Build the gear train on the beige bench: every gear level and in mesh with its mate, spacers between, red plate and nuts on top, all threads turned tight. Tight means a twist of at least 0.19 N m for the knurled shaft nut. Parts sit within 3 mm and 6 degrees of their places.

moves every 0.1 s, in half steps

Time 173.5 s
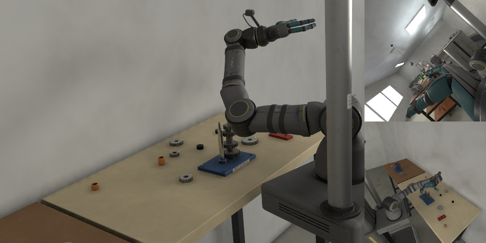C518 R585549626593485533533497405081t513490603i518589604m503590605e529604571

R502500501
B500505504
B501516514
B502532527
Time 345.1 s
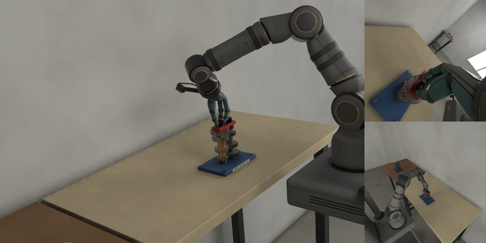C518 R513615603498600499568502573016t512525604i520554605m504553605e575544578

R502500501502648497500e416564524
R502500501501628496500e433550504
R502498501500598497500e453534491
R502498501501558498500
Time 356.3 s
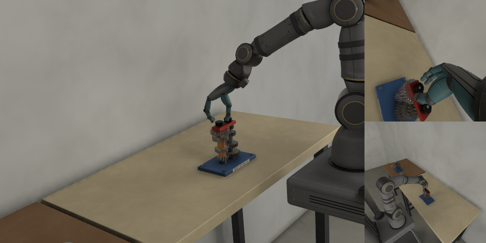C518 R514613603502600500402502520031t513517604i520561605m505561606e600534561

R494496501499378502500
R494496501498362503500
R496498502499352504500
R499498502499350504500
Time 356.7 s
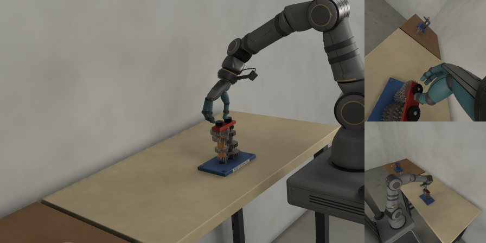C518 R513612603501600501415501447031t513517604i520561605m505561606e588537568

R502500501499348502500
R503504500499348502500
R503508500498348499500
R503512500498350499500
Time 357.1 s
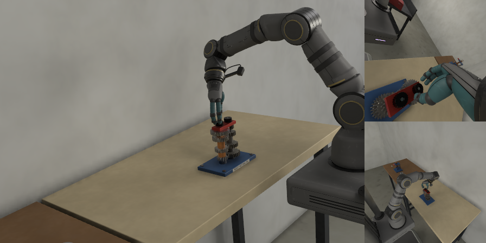C518 R513613603500600501484501401031t513517604i520561605m505561606e573545578

R502514501498352499500
R502512501498368499500
R502510501498390499500
R502504501500428500500
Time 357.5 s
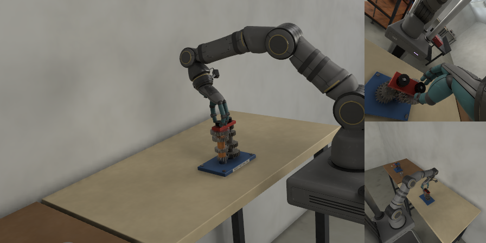C518 R513615603500600500554500416031t513517604i520561605m505561606e562555582

R502502501500462500500
hold
R502500501500496500500
hold
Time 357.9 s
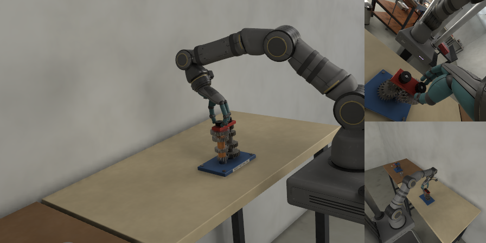C518 R513615603500600500563500422031t513517604i520561605m505561606e560556582

hold
R502498501500502500500t500505500i500496500m501495500
Rm501494500
R500500503500504500500t500505500i500496500
Rt500505500i499496500m500494499
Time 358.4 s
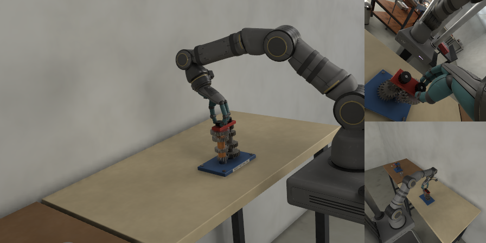C518 R513615603500600500562500421023t513521605i520557605m506556606e561556582

R500500500500504500500t500499500i500496500m500494500
R500498500500506500500i500496500m500499500
R500498500500522500500t501506499i500498500m499497499
R500500503500544500500t502518495i499495498m499493496
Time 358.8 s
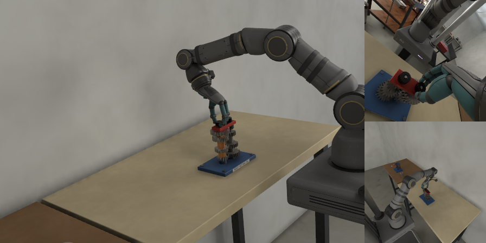C518 R513615603500600500559500419021t512521605i521554606m506554606e561556582

R500500503500580500500t502525491i498490496m499489494e530474497
R502500501500614500500t503523492
R502498501500638500500t504524491i498488496m500489495
R502498501500648500500
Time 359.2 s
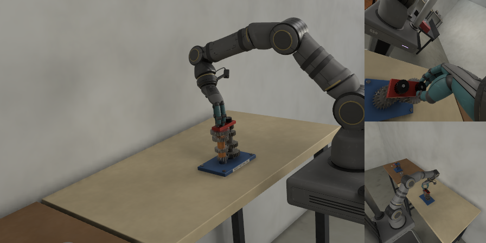C518 R513616603500600501509501400017t511524604i520554605m505553604e567551581

R500498500500650500500t504525490
R500498500499652502500
R501498498499652502500
R501498498499652502500
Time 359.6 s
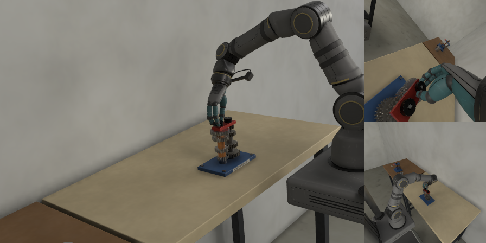C518 R513616603500600501431501427017t511524604i521554605m506553605e581540574

R501498498500652500500
R501500498500648500500
R501500498500628500500
R500500500500606503500t507524490m499488495
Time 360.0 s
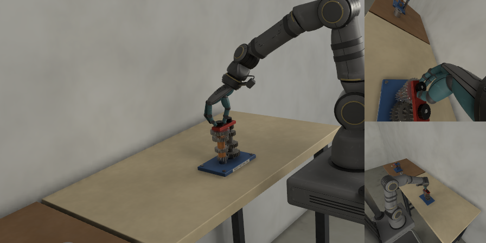C518 R513616603502600500400502501016t510525604i521553605m506554605e595535564

R500500500500588503500
R498500499502582501500
R498498499500578500500
R498498499500578500500
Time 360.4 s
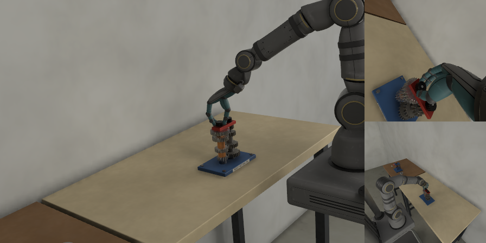C518 R513616603501600499412501548017t511525604i521554605m505554605e600535560

R498498499502578501500
R498500499502588501500
R497500500503608500500t506523491i497487495
R497498500503628500500
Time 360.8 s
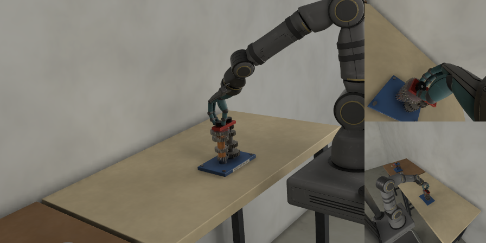C518 R514616603501600498444502583017t512525604i521554605m505554605e597535560

R497498500503642500500
R497498500504648501500
R497498500503650500500
R497498500503650500500
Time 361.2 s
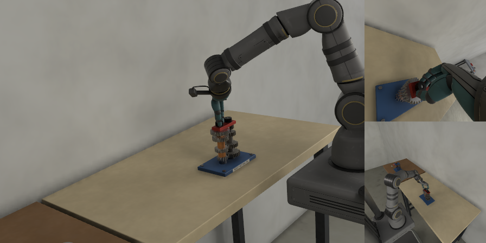C518 R513616603500600499521501598017t512524604i520554605m505553605e582538565

R499498502501652498500
R499500502501652498500
R499500502501652498500
R499500502501642498500
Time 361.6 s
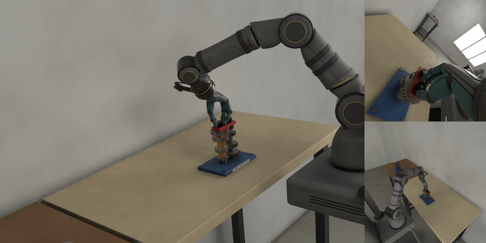C518 R513616603499600500587501549017t512524604i520554605m505553605e566548571

R500498503500622500500
R500498503500592500500
R500498503498556499500
hold
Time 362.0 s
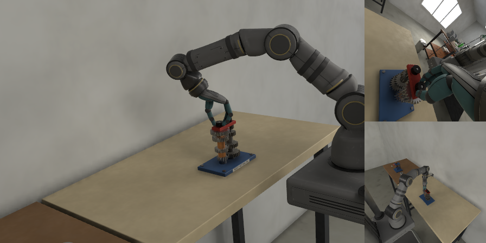C518 R513616603500600500600500492017t513524604i520554605m505553605e559555575

hold
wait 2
Rt502515496i499492498m500493498
R502498504502494501500t500503500i500499500m500499500
R502496504502478501500t500499500i500501500m500501500
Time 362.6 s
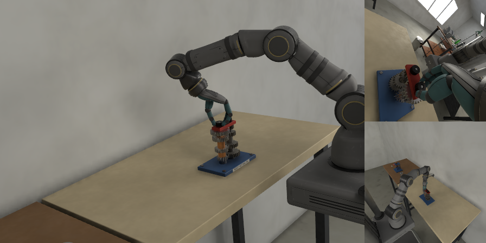C518 R513616603500600500599500489018t512523604i520555605m505553605e559555576

R502494504500456500500t500499500i500501500m500502500
R500490503500420500500t500499499i500502499m500502499
R502488501500388500500t500498500i500503500m500502500
R500484500500364500500t500495499i500505500m500505499
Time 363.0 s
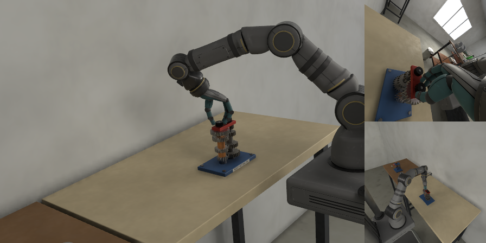C518 R513615603499600500597501525023t512521604i520557605m505556605e562551572

R502484501500354500500t500496500i500503501m500506500
R500488500500352500500m500504500
R500492500500352500500i500501500
R502496501501352498500
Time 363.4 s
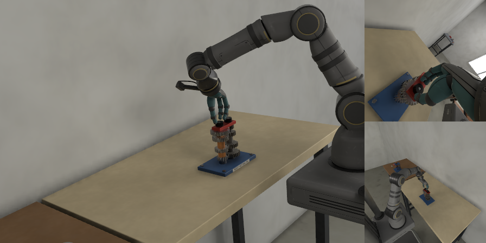C518 R513613603499600499548501588031t512517604i520560605m505561605e576541566

R502498501500352500500t501501500
R502500501500352500500
R500500500500354500500
R500500500500370500500
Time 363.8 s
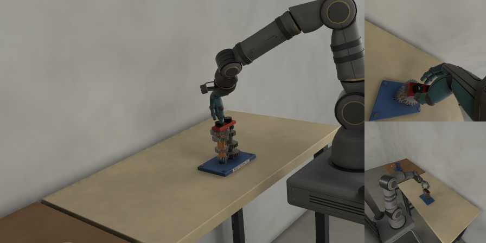C518 R513613603501600499467501594030t513518604i520561605m505561605e594535561

R499498502500388503500
R499498502500402503500
R498498503500410503500
R499498504502414501500
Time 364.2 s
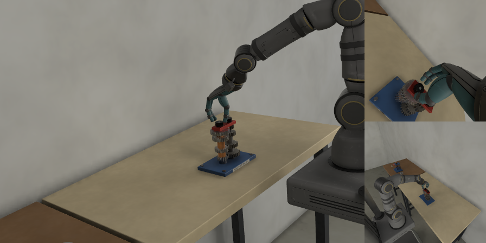C518 R513613603501600499420501559030t513518604i520561605m505561605e601534559

R499498504502414501500
R498498503500410500500
R497498500499398502500
R497498500500384503500
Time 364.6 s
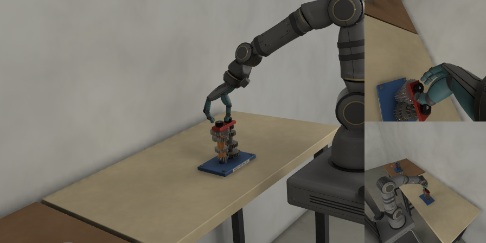C518 R513613603502600499401502514030t513518604i520561605m505561605e598535562

R497498500499368504500
R496496502499358504500
R496498502498352503500
R499500502499352502500
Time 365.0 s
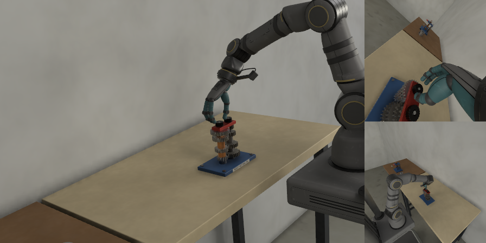C518 R513612603501600501418501442030t513518604i520561605m505561605e585538570

R502504501499352502500
R503508500500352500500
R503512500498352499500
R503514500498354499500e420568529
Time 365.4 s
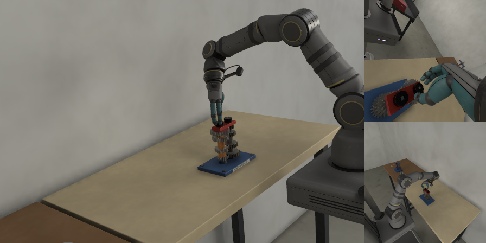C518 R513614603500600501488501401030t513518604i520561605m505561605e570547579

R502512501498370499500e433558514
R502510501498394499500
R502504501498432499500
R502502501
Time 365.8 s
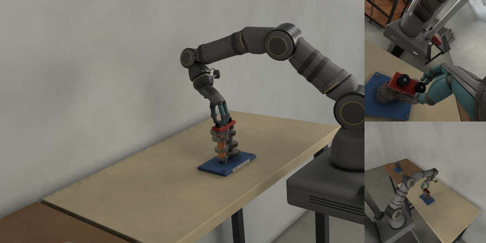C518 R513616603500600500550500413030t513518604i520561605m505561605e561556581

R502500501500488500500
hold
hold
hold
Rt500504500i500496500m500495500
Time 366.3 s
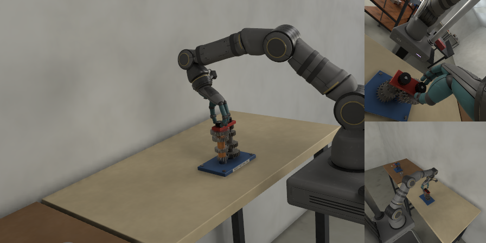C518 R513616603500600500555500416030t513518604i520561605m505561605e560556581

R500498500500502500500
Ri500496500
R500500500500504500500t500503500i500496500m500495500
Rt500498500i500496500
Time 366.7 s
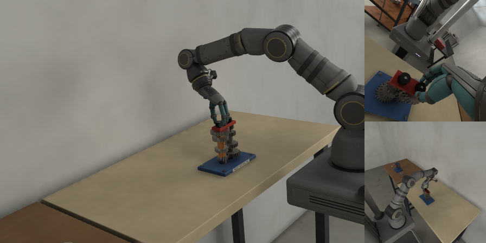C518 R513616603500600500554500416022t513521604i520556605m505556605e560556581

R502500501500506500500i500496500m500495500
R502498501502522501500i500501500m500498500
R500498503502544501500t500511498i499496499m500496498
R500500503502584501500t502523494i498490497m499491496
